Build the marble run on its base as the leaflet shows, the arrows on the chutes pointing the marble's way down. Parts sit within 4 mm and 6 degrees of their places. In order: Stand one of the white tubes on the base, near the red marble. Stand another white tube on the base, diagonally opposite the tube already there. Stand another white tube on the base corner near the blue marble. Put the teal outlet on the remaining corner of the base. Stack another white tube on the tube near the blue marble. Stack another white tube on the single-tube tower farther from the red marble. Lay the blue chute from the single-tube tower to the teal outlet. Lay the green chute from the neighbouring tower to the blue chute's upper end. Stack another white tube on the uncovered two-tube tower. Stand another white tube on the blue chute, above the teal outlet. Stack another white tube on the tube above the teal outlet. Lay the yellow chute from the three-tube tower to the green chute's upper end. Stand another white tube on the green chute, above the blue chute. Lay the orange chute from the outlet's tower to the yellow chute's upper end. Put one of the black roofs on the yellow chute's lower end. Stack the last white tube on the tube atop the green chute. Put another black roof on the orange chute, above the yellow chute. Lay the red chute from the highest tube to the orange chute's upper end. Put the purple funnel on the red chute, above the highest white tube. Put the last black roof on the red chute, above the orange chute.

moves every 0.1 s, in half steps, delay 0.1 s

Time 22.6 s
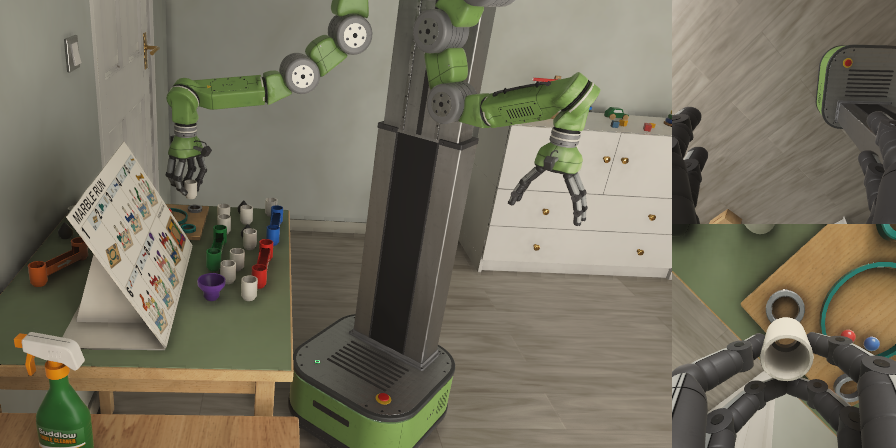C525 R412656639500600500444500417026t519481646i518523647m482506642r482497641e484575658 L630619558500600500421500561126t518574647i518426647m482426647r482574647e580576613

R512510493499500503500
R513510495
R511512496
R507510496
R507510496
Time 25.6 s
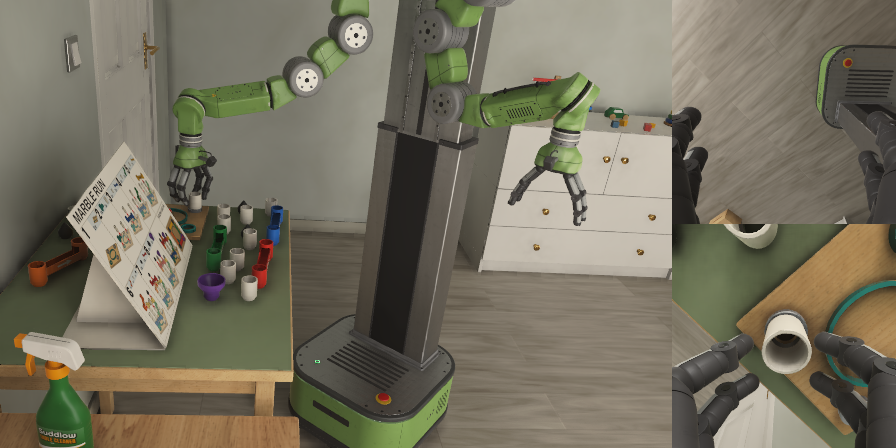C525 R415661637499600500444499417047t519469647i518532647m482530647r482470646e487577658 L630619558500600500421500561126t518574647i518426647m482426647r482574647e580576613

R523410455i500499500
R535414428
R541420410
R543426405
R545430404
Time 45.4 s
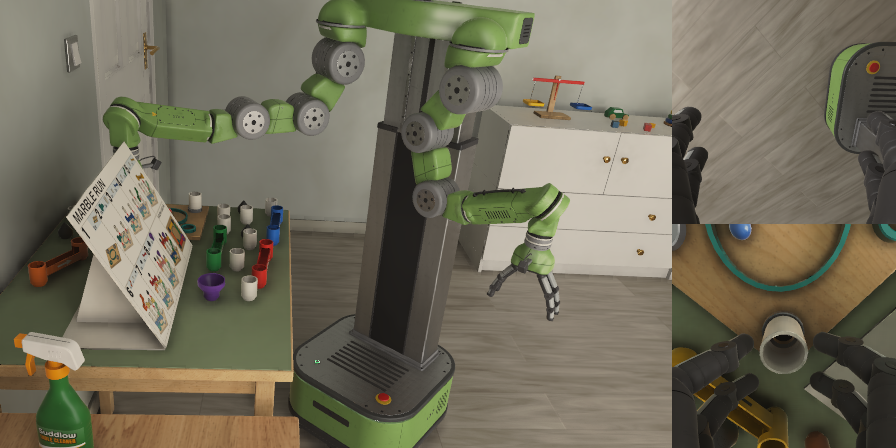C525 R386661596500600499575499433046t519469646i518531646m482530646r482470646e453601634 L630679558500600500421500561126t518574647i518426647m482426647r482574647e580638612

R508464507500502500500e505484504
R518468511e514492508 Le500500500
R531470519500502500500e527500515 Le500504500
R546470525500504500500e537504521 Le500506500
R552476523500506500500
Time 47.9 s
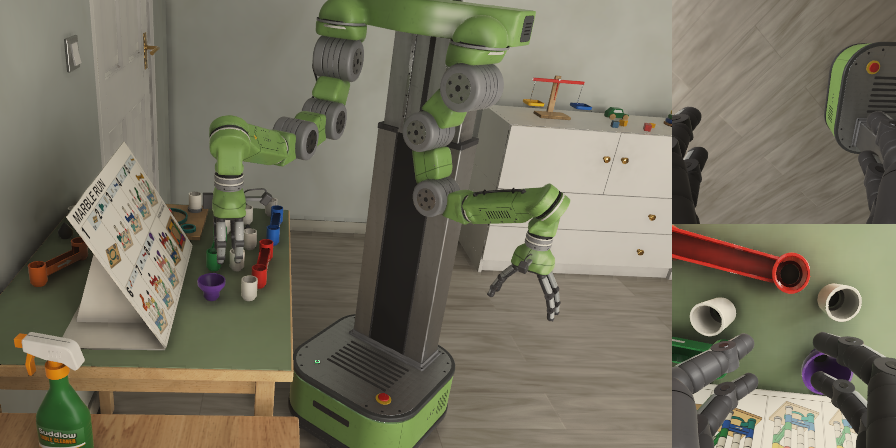C525 R457653539500600501524501403046t519469646i518531646m482531647r482469647e486605608 L630680558500600500421500561126t518574647i518426647m482426647r482574647e580637612

R527504462
R510502485
R501500497
hold
R499498503
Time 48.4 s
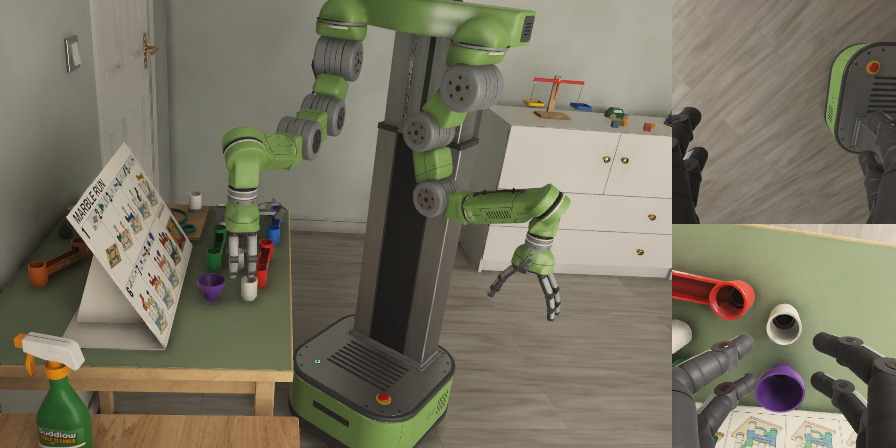C525 R464654529500600501522501402046t519469646i518531646m482531647r482469647e488603601 L631680558500600500421500561126t518574647i518426647m482426647r482574647e580637612

hold
hold
R499498503
R497498504
hold
hold
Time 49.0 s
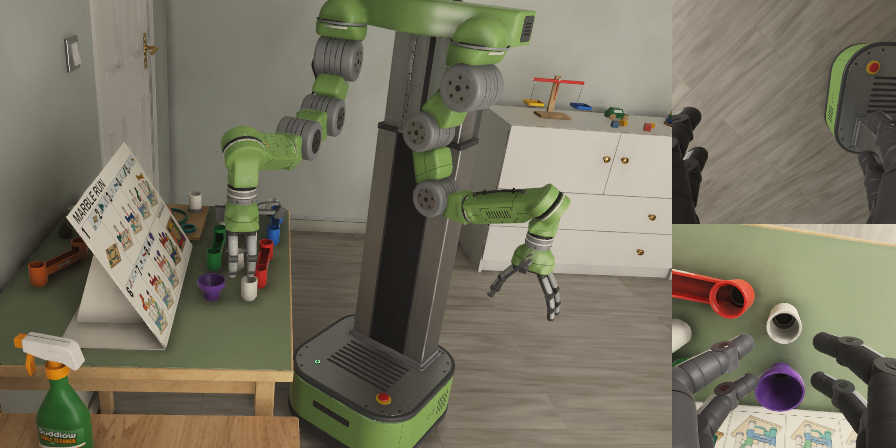C525 R463654529500600500522500402046t519469646i518531646m482531647r482469647e488603601 L630680558500600500421500561126t518574647i518426647m482426647r482574647e580637612

hold
R503518501499492498500
R504540500499484498500
R504552500500484500500
R504548500498488501500
R503534501
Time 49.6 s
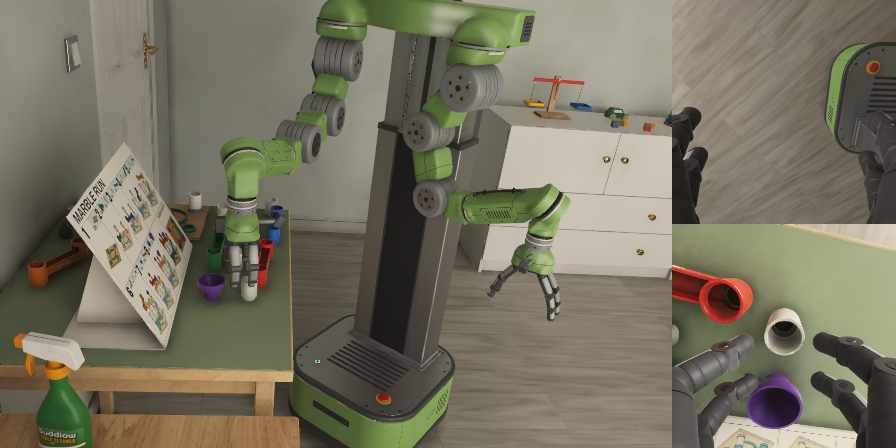C525 R464661529500600500530500405046t519469646i518531646m482531647r482469647e488606601 L630680558500600500421500561126t518574647i518426647m482426647r482574647e580637612

R501522502
R499510503500500500500
R499506503
R499502503
hold
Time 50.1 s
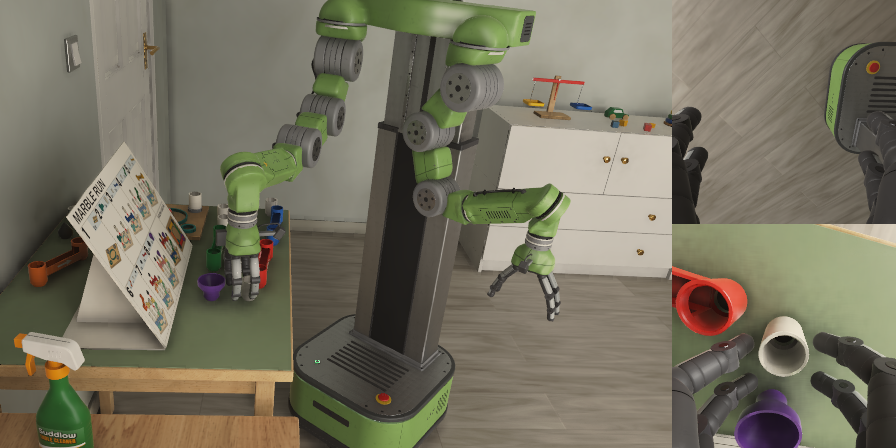C525 R464667529500600500532500405046t519469646i518531646m482531647r482469647e489608602 L630680558500600500421500561126t518574647i518426647m482426647r482574647e580637612

hold
hold
Rt500505500i500495500m500494500r500506500
Rt500511500i500489500m500489500r500511500
Rt500512500i500488500m500488500r500512500
Rt500512500i500488500m500488500r500512500
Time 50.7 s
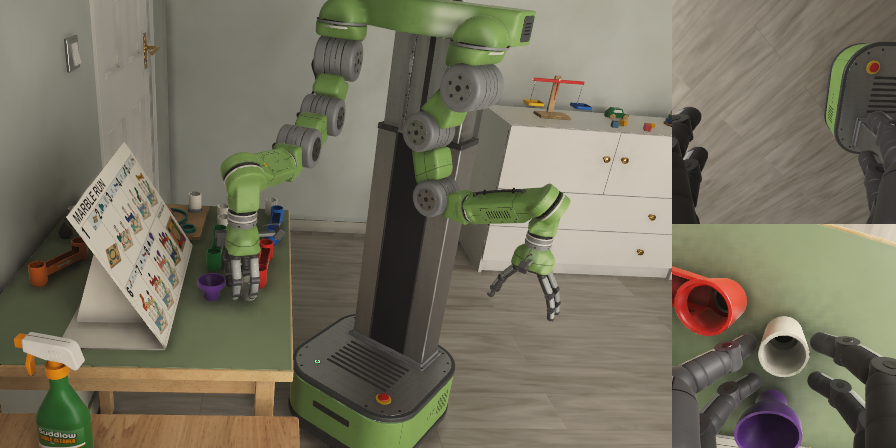C525 R464667529500600500532500405037t519474646i518527647m482526647r482474647e489608602 L630680558500600500421500561126t518574647i518426647m482426647r482574647e580637612

Rt500505498i500491497m500492497r500508497
Rt500517492i500472487m500478488r500523488
Rt500528485i500457475m500466478r500534478
Rt500532483i500456474m500469479r500531479
R501490502t500534482i500455473m500472483r500527483
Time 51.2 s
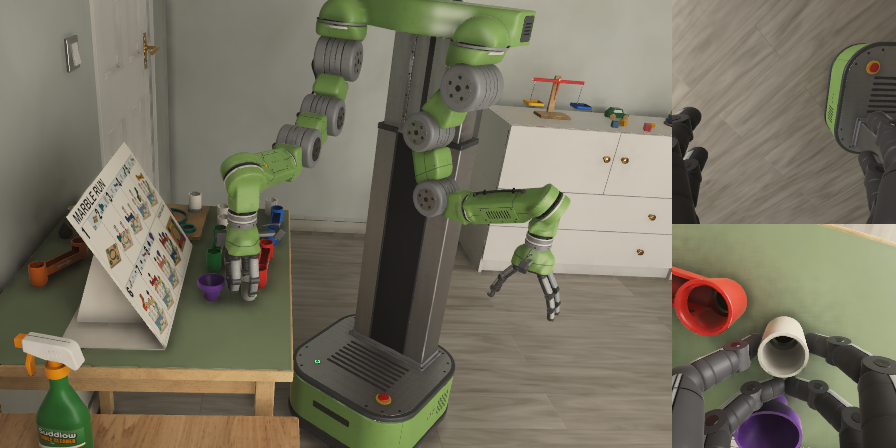C525 R464667529500600500532500405027t519479646i518522646m482505640r482495640e489608602 L630680558500600500421500561126t518574647i518426647m482426647r482574647e580637612

R501476502m500473483
R500468504
R496466509
R494468515
R490470519
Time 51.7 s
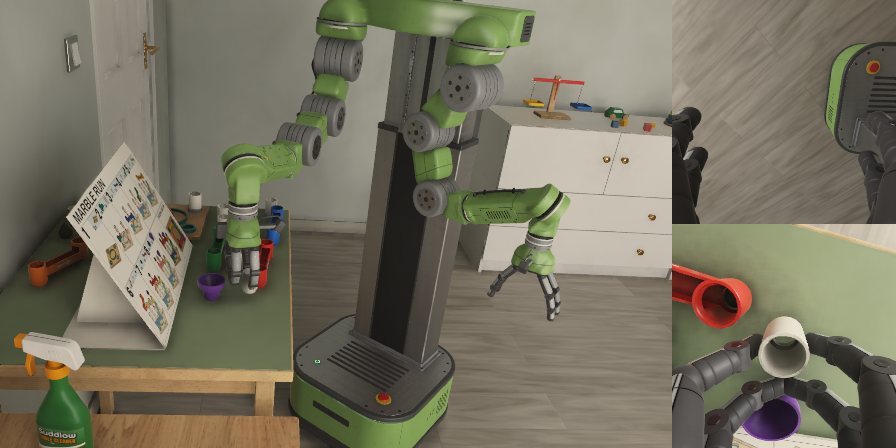C525 R464662529500600500532500405026t519479646i518522646m482504640r482495641e489607602 L631680558500600500421500561126t518574647i518426647m482426647r482574647e580637612

R485474531
R474472544
R461472565
R444470589
R431474605
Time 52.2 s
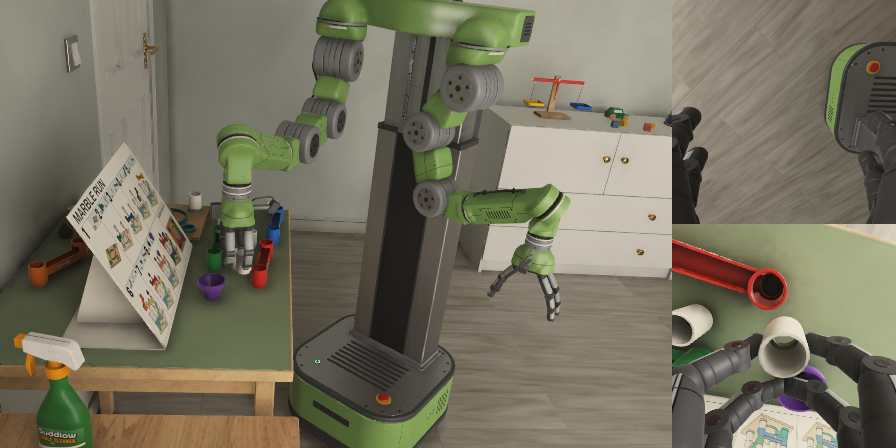C525 R459654538500600499532499405026t519479646i518522646m482505640r482495641e487608609 L631680558500600500421500561126t518574647i518426647m482426647r482574647e580637612

R426478613
R426486613
R426490613
R426494613
R423496612
